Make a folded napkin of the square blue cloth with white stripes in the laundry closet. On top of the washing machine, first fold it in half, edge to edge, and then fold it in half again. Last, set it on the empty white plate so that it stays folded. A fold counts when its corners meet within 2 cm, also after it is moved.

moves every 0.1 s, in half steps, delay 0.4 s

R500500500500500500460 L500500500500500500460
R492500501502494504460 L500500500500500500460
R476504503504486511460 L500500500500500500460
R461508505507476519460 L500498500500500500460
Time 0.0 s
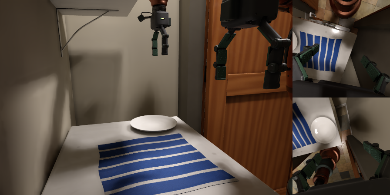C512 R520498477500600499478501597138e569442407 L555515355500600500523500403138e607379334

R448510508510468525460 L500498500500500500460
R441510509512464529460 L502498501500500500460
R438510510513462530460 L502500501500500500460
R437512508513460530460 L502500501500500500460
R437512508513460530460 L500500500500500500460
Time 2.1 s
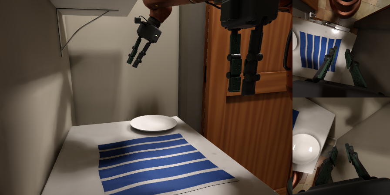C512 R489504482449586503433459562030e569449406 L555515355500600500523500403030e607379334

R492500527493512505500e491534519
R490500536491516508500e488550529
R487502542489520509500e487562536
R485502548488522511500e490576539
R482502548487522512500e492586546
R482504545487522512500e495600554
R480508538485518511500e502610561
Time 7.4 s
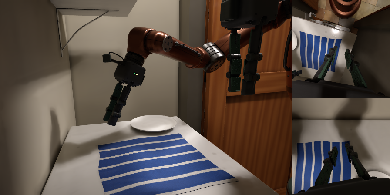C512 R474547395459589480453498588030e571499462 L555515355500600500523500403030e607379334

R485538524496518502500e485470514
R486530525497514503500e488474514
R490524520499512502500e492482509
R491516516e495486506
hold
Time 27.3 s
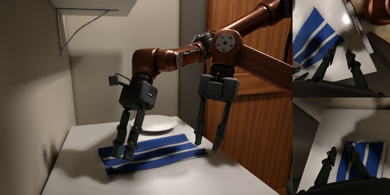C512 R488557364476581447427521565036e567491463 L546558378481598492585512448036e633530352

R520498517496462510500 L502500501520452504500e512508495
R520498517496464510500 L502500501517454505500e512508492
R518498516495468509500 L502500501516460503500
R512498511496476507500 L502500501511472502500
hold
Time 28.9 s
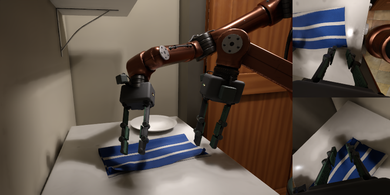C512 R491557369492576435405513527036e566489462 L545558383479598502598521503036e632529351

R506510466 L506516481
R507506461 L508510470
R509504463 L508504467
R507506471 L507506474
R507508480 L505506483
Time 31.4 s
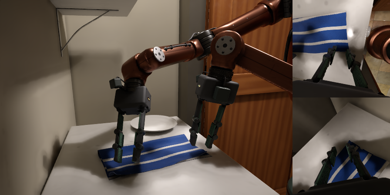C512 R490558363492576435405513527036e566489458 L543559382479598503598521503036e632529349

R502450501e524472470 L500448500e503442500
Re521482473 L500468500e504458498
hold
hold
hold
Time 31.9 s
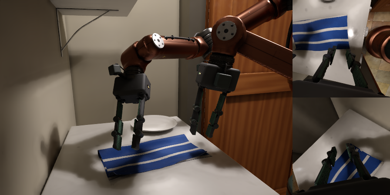C512 R490547363492576435405513527036e570486454 L543548382478598503598521503036e632518349

hold
hold
hold
R506500500500498500500
R518506500502494501500e511516502
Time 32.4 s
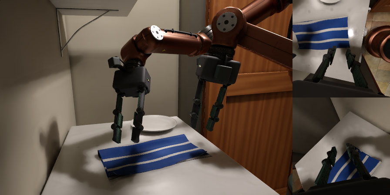C512 R490545363492576435405513527036e572485451 L543546382479598503598521503036e632515348

R537514503502486504500e522532509
R560522507502478507500e536552513
R578526518502472510500e551568524
R590530534502466513500e567582530
R597530553502464515500e582592534
R597528577504464520500e595596538
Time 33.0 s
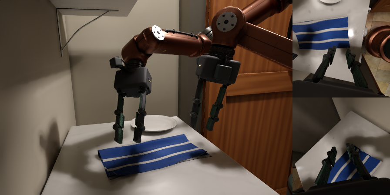C512 R493546363494576436404512523036e575489452 L543545382479598503598521503036e632515348

R593524600507468522500e608596541
R586522623509472524500e616592541
R581520641511478523500e617584539
R573518650514482520500e617572536
R568516650517488517500e608558531
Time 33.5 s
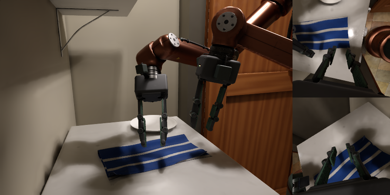C512 R510552371500577437400502502036e590506459 L543545382479598503598521503036e632515348

R560514641517492515500e594546527
R551510617515494510500e576534519
R538508587512496508500e555522514
R523504552e530512508
hold
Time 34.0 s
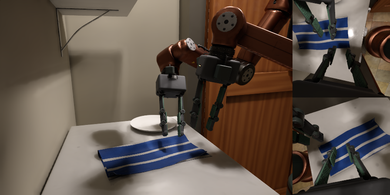C512 R525555398496582443402487489036e613520466 L543545382479598503598521503036e632515348

hold
hold
hold
R498506499502498494500 L495518506500490494500
R498516496502496489500 L486538509502482486500
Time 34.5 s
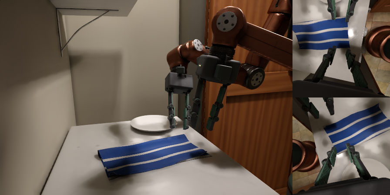C512 R532556412493585448402483486036e620523468 L543545382479598503598521503036e632515348

R498524493503496484500 L477560517504472480500
R498530493504496480500 L473574522506468476500e457464534
R498532493504496480500 L475578523505466473500e447458518
R498530493504494480500 L477574520504468474500e444456509
R500528494 L484562510503476481500
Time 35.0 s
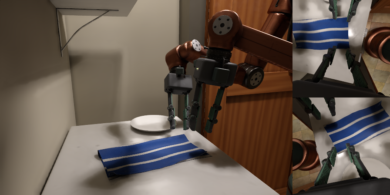C512 R531558412498586449402488484036e617522467 L542550383484599502598516510036e630514351

R500524497502498491500 L492546501
R501518498 L505528491
L517514483
L524506476
L525504474
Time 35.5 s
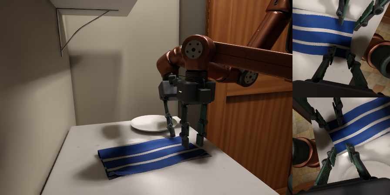C512 R531564410509587451402500481036e611520465 L537564387499600502596500529036e621506354

L524504476
L520504480
L515506486
L507506492
hold
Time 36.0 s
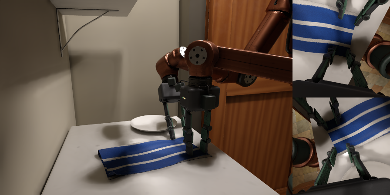C512 R531565410509587451402500481036e611519465 L541565383499600503596500529036e625510352

hold
R498498499 L501504498
R496496499 L501506498
R494500498
R494504498
R496506499
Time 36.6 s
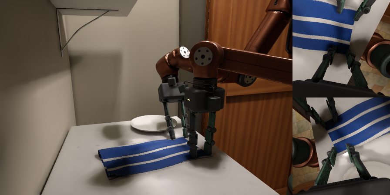C512 R531565410509587451402500482036e611519465 L542566381499600503596500529036e627511351

hold
hold
hold
R500508500500500500490 L501510498500500500490
R500512500500500500490 L503514497500500500490
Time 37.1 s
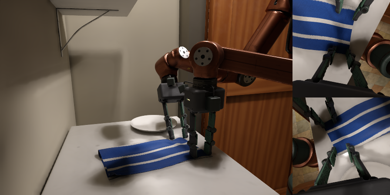C512 R530565410509587451402500481036e610519465 L542566381499600503596501529036e626511351

R500514500500500500490 L503514497500500500490
R500512500500500500490 L501514498501500498490
R500512500500500500490 L500514497501500498490
R502512501501500498490 L500512497501500498490
R502512501503500500492 L501512498500500500492
R502510501503500500494 L503512497500498500494
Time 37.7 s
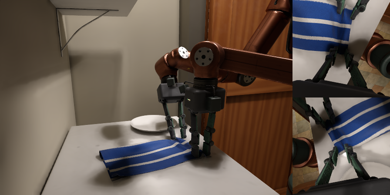C512 R530565410509586451402500481022e610519465 L543566381498600503596501529022e627511351

hold
L503510497
hold
hold
R510480504497502503500 L508478499499500504500
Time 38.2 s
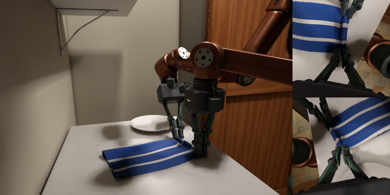C512 R530566410509587451402500481008e610519465 L542567381498600503596501530006e627512351

R519450506495504509500 L516444503498500511500e525518496
R530414508491506513500 L523406507497500521500e537524495
R540388509488506519500 L529378512496500529500e541524496
R543376511487506521500e548514548 L536368513496500531500
R543374514487506521500e540504578 L538368515495500533500
R542378516487506521500e532500582 L538376515496500531500
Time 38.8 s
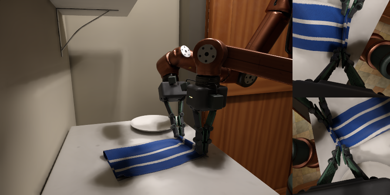C512 R532560410506586449402496483007e613521466 L544561382493600503595506530005e630514350

R541388514487504518500e527496575 L536388513495500530500
R532420509489502512500e519496551 L527422508497500521500
R520454504 L516454503
hold
hold
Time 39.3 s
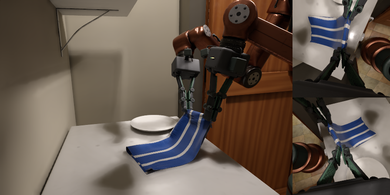C512 R540537413491582443403481488007e622522477 L551536384471596501592527529005e638518350

R500498500
hold
hold
hold
hold
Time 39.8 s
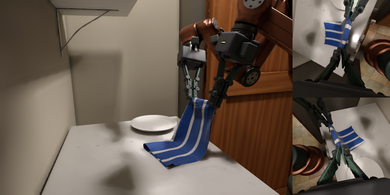C512 R542531414488580441403478489007e623522481 L553531385466594500590532529005e639519350

R496522483503496503500 L505522491500498494500
R491546468506492505500 L510546482499496489500
R479574455508488507500 L508574475500494484500
R464588453508486507500 L498588472499494483500
R449592458508488507495 L471590472500496484500e490498484
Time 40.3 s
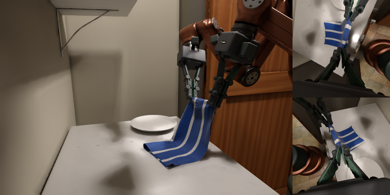C512 R542532413489580441403478488007e623522481 L553531385467594500590532529005e639519350

R435588464508488507500 L446588471499496486500e469486481
R426580469506490505500 L424580468499496489500e448474481
R419570468506490505500 L414572467499496489500e437466484
R419558471506492505500 L414562467501498490500
R423544475506492505500 L421552468499498492500
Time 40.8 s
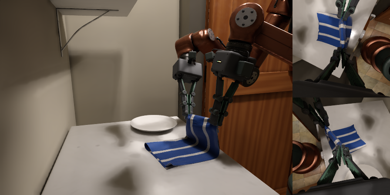C512 R535547405490582444405475479003e619521478 L550546380477597498592522532005e639519349

R431532479506494505500 L432540472501498493500
R442522481505494504500 L443530477500498494500
R461512490 L461518484
R478506494
hold
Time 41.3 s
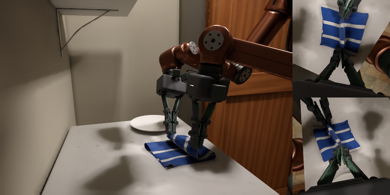C512 R520559400492584446408474472003e606516472 L535559374485599497593515534005e626512347

hold
hold
hold
hold
R498498499 L495500496500494500525
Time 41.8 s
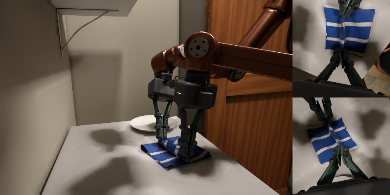C512 R515560399492585447408473471003e602514469 L530561372486599497593514534005e622509347

R496498499 L490500494498488499500
R494498498 L474500488
R493500496 L462500483500492500500
L450502475
L446506471
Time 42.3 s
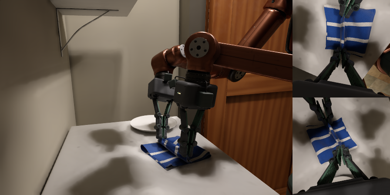C512 R514560399492585447408473471003e601514469 L529561372486599497592514536010e622508347

L447510472
L453514475
L463516481
L474514485
L484510491
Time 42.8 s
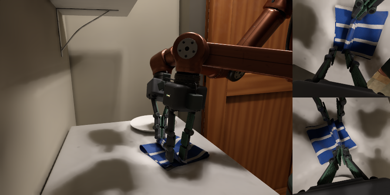C512 R513560398492585447408473471003e601513469 L520562367487599496591513540030e614502347

hold
hold
hold
hold
hold
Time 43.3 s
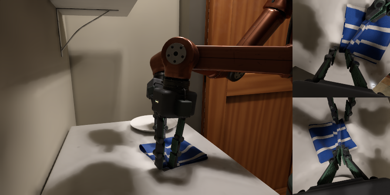C512 R514560398492585447408473471003e601513469 L515565365487599496591513540030e610498347

L501496498
L502492501
L505486510500506497500
L510484519501512493500
L513486528501518490500
L514492526501518487500
L511496518501514490500
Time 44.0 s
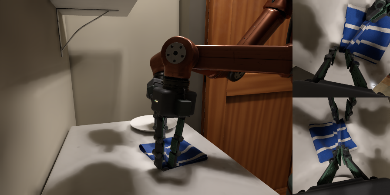C512 R513560398492585447408473471003e601513469 L515564365487599496591513539030e610498347

L505498510500508494500
hold
hold
hold
L509502502501502498520
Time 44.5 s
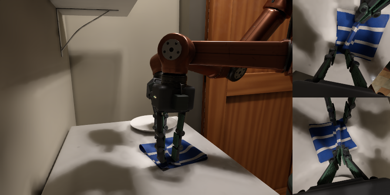C512 R513560398492585447408473471003e601513469 L517562369493600498595507530030e608495349

L513508503502504494500
L517514505502506491500
L514518505504506490500
L507518504
L503516503502502494500
L500510500
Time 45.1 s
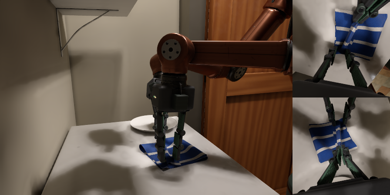C512 R513560398492585447408473471003e601513469 L518563369495600498596506528038e608495349

hold
hold
L500502500
hold
hold
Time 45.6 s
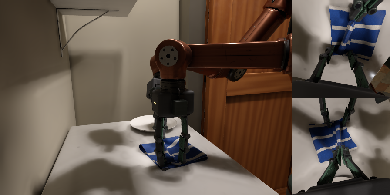C512 R513560398492585447408473471003e601513469 L519566370499600500596501526050e606492350

hold
L497500500
L491500498
L484498497
L478498494499500502500
L477496493499500504500
L478496494498500506500
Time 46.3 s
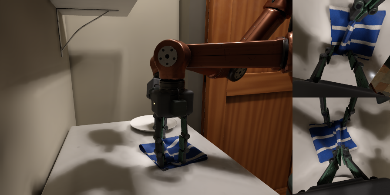C512 R514560398492585447408473471003e601513469 L519566370499600500596501526050e606492350

L480492493498500509500
L484490494498500511500e508514485
Re504502493 L487490494497500513500e514522481
hold
hold
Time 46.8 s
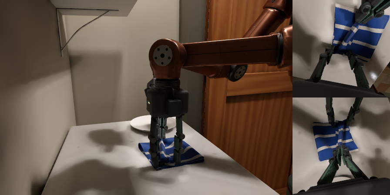C512 R513560398492585447408473471003e601513469 L515565369497600499596503526050e603488351

hold
hold
hold
hold
L506500502501504498460
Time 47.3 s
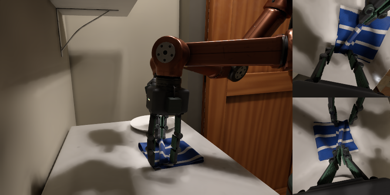C512 R513560398492585447408473471003e601513468 L513564368492600497596509526050e605491349

L510502504501506496460
L510504504502506494460
L509502502501506496460
L506500502501504496464
hold
L502500501
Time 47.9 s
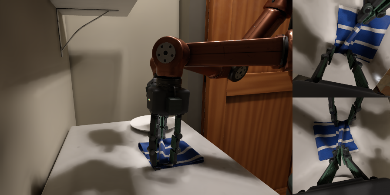C512 R513560398492585447408473471003e601513468 L514564369493600498597507524036e605491349

L500500500500500500500
hold
hold
hold
R507478501500502500500 L511480502502498504500
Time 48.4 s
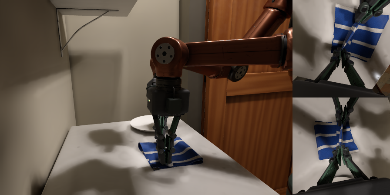C512 R513560398492585447408473471003e601513468 L515564369495600499597505522004e604490349

R517458502 L521460503502498510500
R527438505500504500500 L539440505502496515500
R539428507500504500500 L553430507503496518500
R550430512500504500500 L564430509503494518500
R559436515499504502500 L571436510501492517500
R561452516499506502500 L570452508500490516500
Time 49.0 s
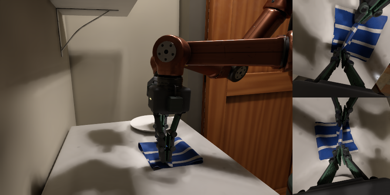C512 R515557398491585447408473472003e602514469 L516561369492600499597508523004e609496346

R556472512499506502500 L561472506499488510500e559548499
R536512508500506500500 L538508502497488503500e534526501
R513550501501504498500 L511542496497490495500
R487574494501504496500e509506484 L484564491498492487500
R470576489502502494500e490500475 L468570488498496485500
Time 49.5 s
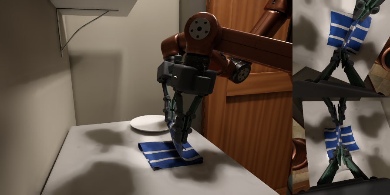C512 R524545401488584448408471475003e609517474 L528549371479598500594520528004e624510344

R457562486501504496500 L457558486498498485500
R451546486501504496500 L452546485498500487500
R449532485 L451532486501500490500
R454522486501502496500 L455522487501500493500
R467514489 L468512491501500496500
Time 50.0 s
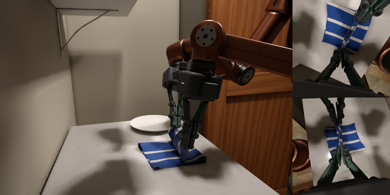C512 R525554400489585448406474477003e610519471 L529558370485599497593515533004e621508345

R481506494
hold
L498500499500500500500
hold
hold
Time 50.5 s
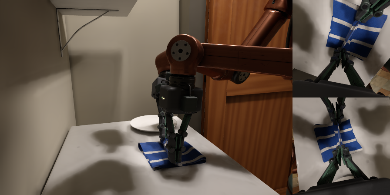C512 R516560398491585449405477479003e604515467 L520563368491600497594509533004e612499347

hold
hold
hold
hold
R500496503500500500511 L500498500500500500540
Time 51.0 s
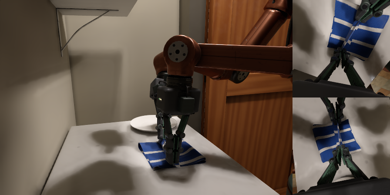C512 R516560397490585449405477479003e603515467 L520564367491600497594509532004e611499347

R495478512 L504496501500500497500
R494458519500502500500 L506494502501502496500
R504450511498512496500 L508494507501504496500
R521456497495524490500 L506494508501506496500
R539472483492534485500 L505496512
R548484476490540481500 L502496513
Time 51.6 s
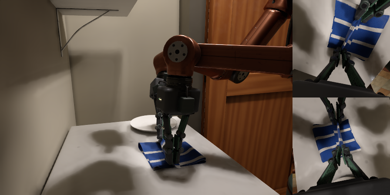C512 R515559398490585449405477479013e603515468 L520563367492600497594509532013e611499347

R552494474490542481500e562534466 L500498518501502498500
R552504477490544481500 L497498524501502498500
R553518482490542481500 L494500534503504497500
R550530485490540481500 L491500540
R540542490490536484500 L490502545501502496500
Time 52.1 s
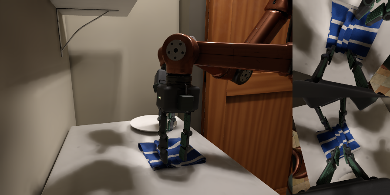C512 R520552397487584448401483497014e610519466 L521563369494600498595506530044e610498348

R528550493493530486500 L489504546
R514554496495522490500 L493506539
R507552498498514493500 L494508532
R503536500
hold
